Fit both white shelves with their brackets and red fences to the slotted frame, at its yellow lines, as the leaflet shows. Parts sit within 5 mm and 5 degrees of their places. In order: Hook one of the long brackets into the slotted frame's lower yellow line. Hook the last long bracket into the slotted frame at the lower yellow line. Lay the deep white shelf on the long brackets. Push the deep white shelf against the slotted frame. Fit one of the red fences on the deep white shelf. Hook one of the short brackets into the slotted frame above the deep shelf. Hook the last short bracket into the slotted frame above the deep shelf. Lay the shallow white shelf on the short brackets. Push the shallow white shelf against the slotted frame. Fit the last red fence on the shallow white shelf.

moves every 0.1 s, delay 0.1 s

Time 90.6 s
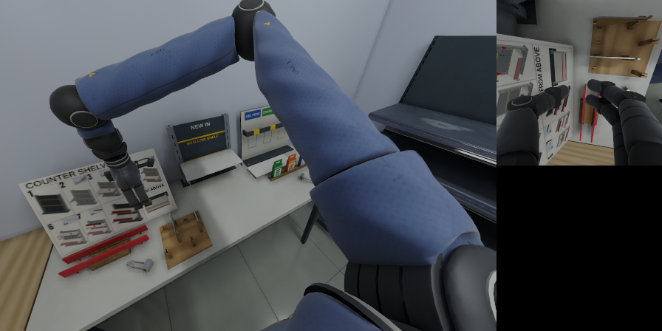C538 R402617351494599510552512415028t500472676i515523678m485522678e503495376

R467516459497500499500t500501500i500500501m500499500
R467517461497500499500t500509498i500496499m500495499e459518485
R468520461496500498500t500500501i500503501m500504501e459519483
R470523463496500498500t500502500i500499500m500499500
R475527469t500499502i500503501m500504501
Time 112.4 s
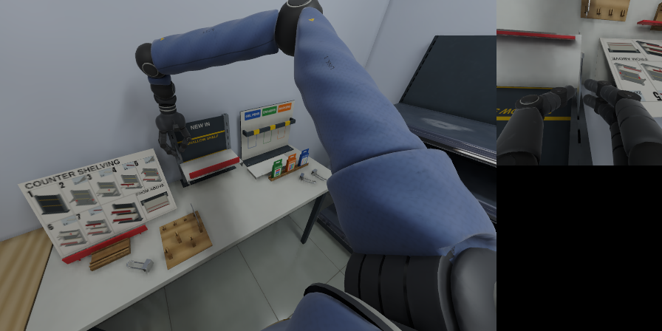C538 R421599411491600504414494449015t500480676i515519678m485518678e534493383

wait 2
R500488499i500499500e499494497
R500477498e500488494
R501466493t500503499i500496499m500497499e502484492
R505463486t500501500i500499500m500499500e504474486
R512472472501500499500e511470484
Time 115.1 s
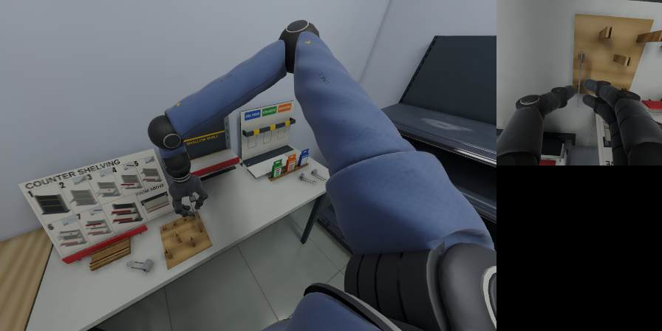C538 R444637358496600508414501448013t500481676i515517678m485517678e537504388

R500506499
R501513499
R501516499
R500514499
R500507499
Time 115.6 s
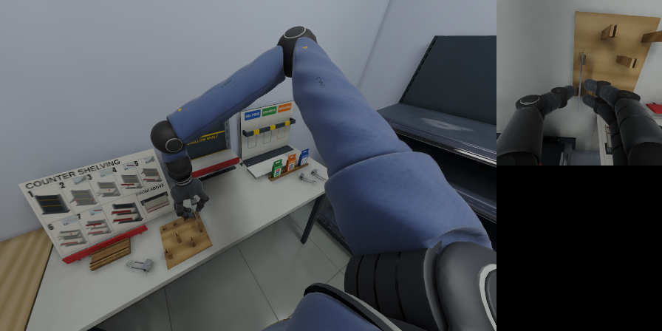C538 R445642358497600508414501448013t500481676i515517678m485517678e536508390

R500501499
hold
Rt500504500i500495500m500496500
Rt500505500i500494500m500495500
Rm500495500
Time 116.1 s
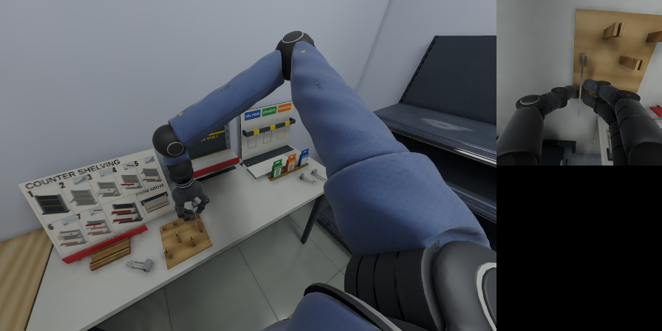C538 R445644358496600508414501448012t500482676i515516678m485517678e536509390

Rt500505500i500494500m500495500
Rt500505500i500494500m500495500
Rt500505500i500499499m500495500
Rt500503499i500495498m500497499
Rt500512494i500488494m500491495
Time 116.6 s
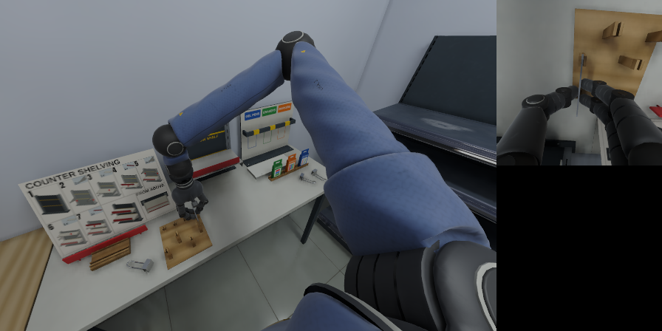C538 R445644358496600508414501448000t500488677i515511679m485510679e536509390

Rt500520489i500481491m500484492
Rt500522488i500479490m500482491
hold
R500497499
R500489499e504492498
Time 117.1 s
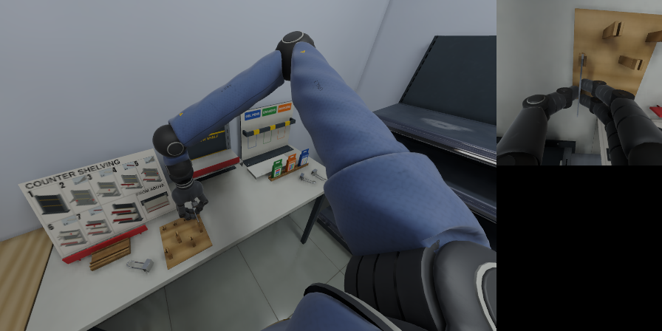C538 R445644358496600508414501448000t500490676i515510678m485509678e536509390

R500478499e508485496
R503467503e517480495
R508460508e525478494
R515459516500500500500e535480494
R520462523e543484495
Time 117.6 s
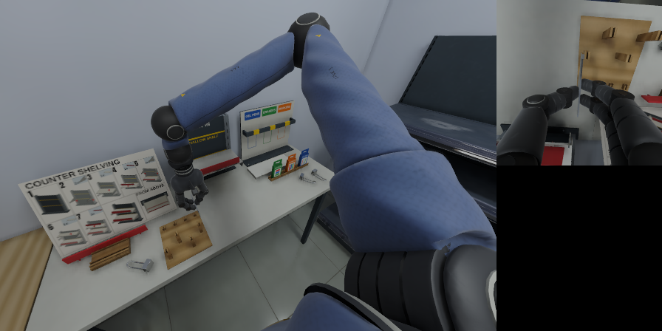C538 R448629361496600508414501448000t500490676i515509678m485509678e542500388

R524465527499500501500e546487493
R525468529e546489493
R526469530e544493493
R526470531500500500500e542495492
R526472533499500500500e539496491
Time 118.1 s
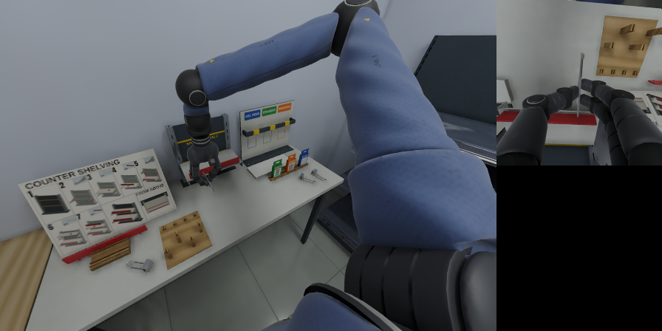C538 R461611377494600507414498448000t500490676i515509678m485509678e566493383

R525473534e536497492
R524477536500500500500e532500493
R523480539500501501500e528502494
R522485542e522503495
R519489544500500500500e515504498
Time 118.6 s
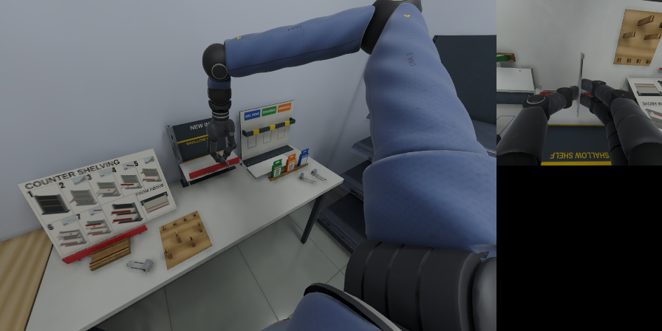C538 R475599398492600505414496449000t500490676i515509678m485509678e586492379

R516493546500500500500e509506500
R514496547e505507502
R512498547500500500500e500507503
R509498547e494505505
R503498544501500500500e488504506
